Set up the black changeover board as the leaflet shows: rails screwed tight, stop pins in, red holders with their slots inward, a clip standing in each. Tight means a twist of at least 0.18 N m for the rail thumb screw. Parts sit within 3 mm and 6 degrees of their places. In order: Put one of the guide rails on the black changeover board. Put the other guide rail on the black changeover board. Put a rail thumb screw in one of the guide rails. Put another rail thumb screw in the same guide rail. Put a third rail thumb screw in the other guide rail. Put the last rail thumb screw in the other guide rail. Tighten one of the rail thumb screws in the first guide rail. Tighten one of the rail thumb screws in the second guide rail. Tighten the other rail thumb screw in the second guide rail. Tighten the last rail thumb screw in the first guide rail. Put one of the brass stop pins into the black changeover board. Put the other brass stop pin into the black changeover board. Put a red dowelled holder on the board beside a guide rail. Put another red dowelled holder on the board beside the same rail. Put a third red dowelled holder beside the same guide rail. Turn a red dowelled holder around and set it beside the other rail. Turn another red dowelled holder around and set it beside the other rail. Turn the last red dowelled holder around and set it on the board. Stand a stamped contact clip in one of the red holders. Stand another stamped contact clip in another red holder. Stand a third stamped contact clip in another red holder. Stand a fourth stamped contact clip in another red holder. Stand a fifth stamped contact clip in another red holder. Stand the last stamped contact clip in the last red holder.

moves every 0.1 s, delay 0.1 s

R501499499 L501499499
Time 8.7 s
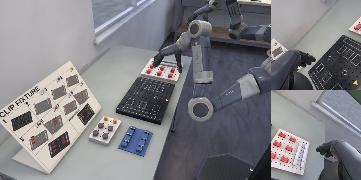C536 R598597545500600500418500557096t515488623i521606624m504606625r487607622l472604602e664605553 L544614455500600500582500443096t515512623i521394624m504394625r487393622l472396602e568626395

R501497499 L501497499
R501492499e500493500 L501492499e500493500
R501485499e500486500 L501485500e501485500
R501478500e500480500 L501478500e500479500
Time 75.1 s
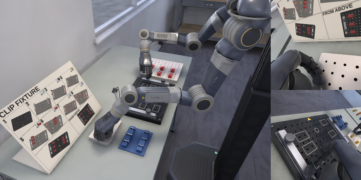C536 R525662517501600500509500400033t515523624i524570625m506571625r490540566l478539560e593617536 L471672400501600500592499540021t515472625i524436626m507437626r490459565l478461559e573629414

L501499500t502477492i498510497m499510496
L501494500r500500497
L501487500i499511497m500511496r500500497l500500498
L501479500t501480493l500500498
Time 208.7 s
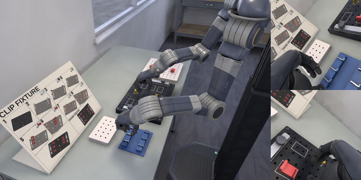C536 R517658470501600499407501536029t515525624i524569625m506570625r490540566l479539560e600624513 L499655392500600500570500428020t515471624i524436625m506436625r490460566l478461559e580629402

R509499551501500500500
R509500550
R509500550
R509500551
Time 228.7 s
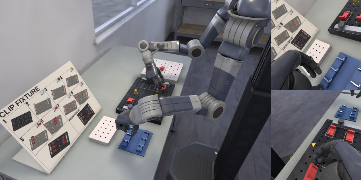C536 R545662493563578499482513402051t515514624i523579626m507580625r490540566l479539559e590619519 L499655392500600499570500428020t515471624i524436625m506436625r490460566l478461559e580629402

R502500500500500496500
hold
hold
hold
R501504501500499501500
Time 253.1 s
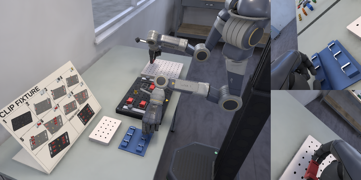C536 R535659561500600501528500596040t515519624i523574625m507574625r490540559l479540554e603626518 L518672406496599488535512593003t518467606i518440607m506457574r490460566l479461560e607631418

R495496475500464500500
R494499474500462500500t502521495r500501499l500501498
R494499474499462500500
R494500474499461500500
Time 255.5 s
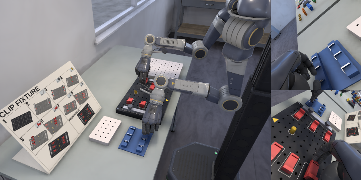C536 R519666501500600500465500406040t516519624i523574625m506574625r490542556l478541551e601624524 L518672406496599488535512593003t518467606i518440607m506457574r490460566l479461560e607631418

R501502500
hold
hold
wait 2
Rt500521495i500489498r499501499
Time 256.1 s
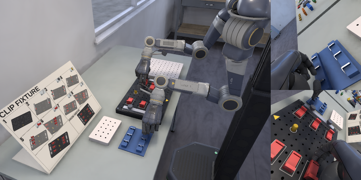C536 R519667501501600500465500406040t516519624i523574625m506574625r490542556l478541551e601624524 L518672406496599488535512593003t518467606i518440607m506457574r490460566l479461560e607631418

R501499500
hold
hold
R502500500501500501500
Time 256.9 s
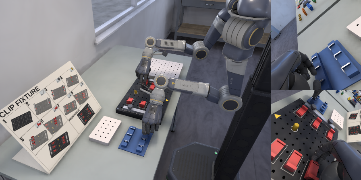C536 R520668501500600501465500407040t514519624i524574625m506574625r489543556l478542551e601625524 L518672406496599488535512593003t518467606i518440607m506457574r490460566l479461560e607631418

R501505500t502521495
R501505500
R501506500
hold
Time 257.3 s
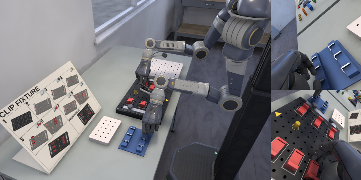C536 R520670501500600501465500406040t515519624i524574625m506574625r489543556l478542551e602625523 L518672406496599488535512593003t518467606i518440607m506457574r490460566l479461560e607631418

hold
R502500500
Rt503522495
Rt502516497i499492499m500492498
Rt501506499i500497499m500497499
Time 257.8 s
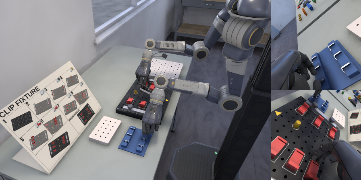C536 R520671501500600500465500406040t515519624i524574625m506574625r489543556l478542551e602625523 L518672406496599488535512593003t518467606i518440607m506457574r490460566l479461560e607631418

Rt500499500i500501500m500501500
Rt500498500i500502500m500502500
Rt500497500i500503500m500503500
Rt500497500i500503500m500503500
Ri500503500m500503500
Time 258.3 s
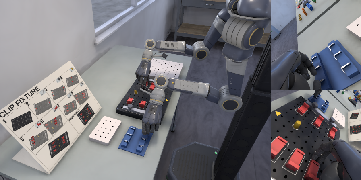C536 R520671501500600501465500406045t515516624i524576625m506576625r489543556l478542551e602625523 L518672406496599488535512593003t518467606i518440607m506457574r490460566l479461560e607631418

Ri500503500m500503500
R500499500
R500494500 L501502500
R501486500 L501506500
R501474500r500498504l501499504 L502508500
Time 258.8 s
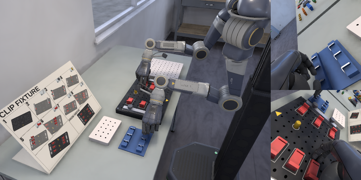C536 R520669501500600501465500406050t515514624i524579625m506579625r489543556l478542551e602625524 L518672406496599488535512593003t518467606i518440607m506457574r490460566l479461560e607631418

R503466503500502501500t500496500i500504500m500504500r500499503l500499503 L502509500
R513468514500507500500t500488500i500512500m500512500r500498507l501498506 L501508500
R524476525500512499500t500486500i500514500m500514500r500499504l500499503 L501506500t500496500i501504500
R531486533500515499500l500500503 L501503500
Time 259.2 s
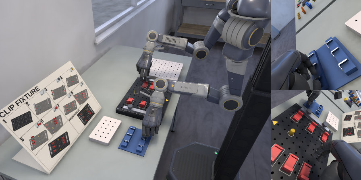C536 R522657504499600501460500408059t515510624i524584625m506584625r490541560l478540554e603625524 L518676406496599489535512593003t518467606i518440607m506457574r490460566l479461560e607631418

R534493537500517500500r500500502l500500502 Lt500496501i500505500
R534496538500518500500 Li500505500
R534496537500518499500r500500502
R534497537500517499500r500500502l501500501 Lt500499501i501504500
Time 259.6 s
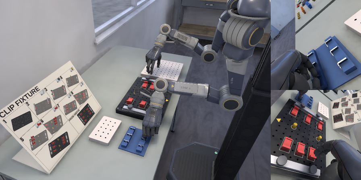C536 R536653520499600500438500421079t515500624i524594625m506594625r490540564l478539558e617630522 L519676406496599488535512593000t518462605i519445608m506457574r490460566l479461560e607631418

R533497537500517499500l501500501 Lt500502500i500501499r500500499
R530497533500516499500 Li500501499m500500498r500500497l500500498
R525497527500513499500 Lt500499500i500503499m500500497
R518498519500509499500 Lt500499500m500500497r500500497l501500497
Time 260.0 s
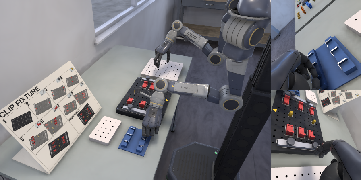C536 R550651536500600500420500440080t515499624i524594625m506594625r490540565l479539559e628632518 L518677406496599488535512593000t518462605i519446607m506457574r490460565l479460559e607631418

R511499512500505500500 Lm500500497r500499498
R506499505500502500500 Lm500500497r500499498l500499498
hold
hold
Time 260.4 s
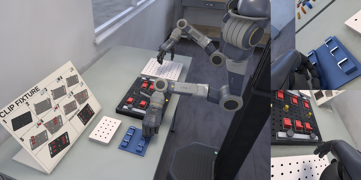C536 R556651542500600499415500448080t515499624i524594625m506594625r490540566l479539559e630632516 L518676406496599488535512593000t518462605i519448608m506457569r490459562l478460556e607631418

hold
hold
R500500499
R499500499
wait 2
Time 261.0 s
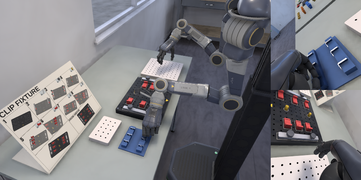C536 R556651542500600500415500448080t515499624i524594625m506594625r490540566l479539559e630632516 L518676406496599488535512593000t518462605i519448608m506457568r490459561l478459556e607631418

hold
L501497500
L501492500
L501484500
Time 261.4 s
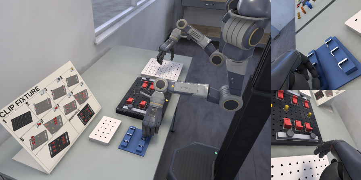C536 R555651542500600500415500448080t515499624i524594625m506594625r490540566l479539559e630632516 L518675406496599488535512593000t518462606i519448608m506457568r490459561l478459556e607631418

L501477501
L499467506
L496463513t500497499r500499499l501500499
L492474527499499501500
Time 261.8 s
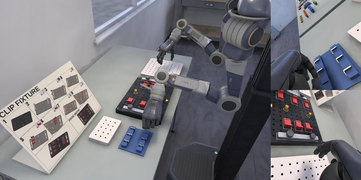C536 R556651542500600500415500448080t515499624i524594625m506594625r490540566l479539559e630632516 L518664408496599488535512593000t518462606i519448608m506457568r490459561l478459556e605632417

L488489540497498501500
L488497540497498500500
L490499534498498500500
L491500531498499501500e466494506
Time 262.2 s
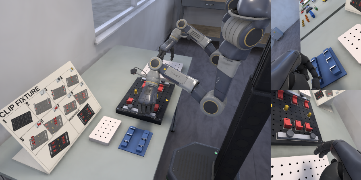C536 R555651542500600500415500448080t515499624i524594625m506594625r490540566l479539559e630632516 L513659423495599484533516593000t517462606i519448608m506457568r490458560l479459555e587631410

L491499529498499501500e479496520
L492499528e488498529
L493500528499499500500e491498531
L491500532498499501500e489495534
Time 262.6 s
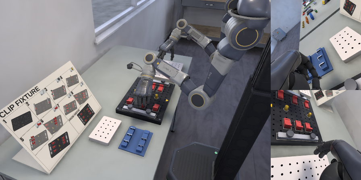C536 R556651542500600500415500448080t515499624i524594625m506594625r490540566l479539559e630632516 L508659438494598481530520593000t517462606i519448608m506457568r490458560l479459555e576629420

L488500541498499501500e485489539
L487501547498498501500e479484542
L487501548497498501500t501498500e476479541
L489506541498499501500
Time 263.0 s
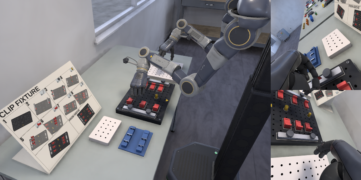C536 R555651542500600500415500448080t515499624i524594625m506594625r490540566l479539559e630632516 L503659455494597477528524593000t517462606i519448608m506457568r490458560l479459555e570625434

L493516528499499501500
L496522514
L499519505
L500512500
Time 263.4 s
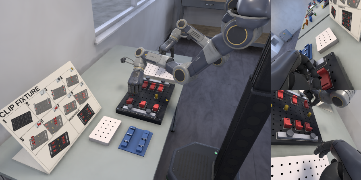C536 R555651542500600500415500448080t515499624i524594625m506594625r490540566l479539559e630632516 L500667466493596475526526593000t518462606i519448608m506457568r490458560l479459555e563617447

L500505499
hold
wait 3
L501499498
hold
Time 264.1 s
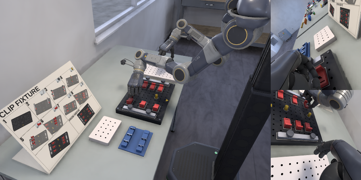C536 R555651542500600500415500448080t515499624i524594625m506594625r490540566l479539559e630632516 L500669466493597475526526593000t518462606i519448608m506457568r490458560l479459555e563617447

hold
hold
L501501499
L502503499
L503504499499500500500
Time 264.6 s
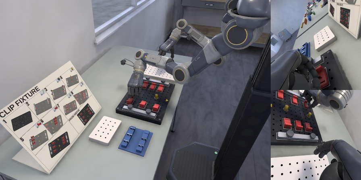C536 R555651542500600500415500448080t515499624i524594625m506594625r490540566l479539559e630632516 L500669466493597475526526593000t518462606i519448608m506457568r490458560l479459555e563617446

L502504499
L501503499
L501503499
L500504499
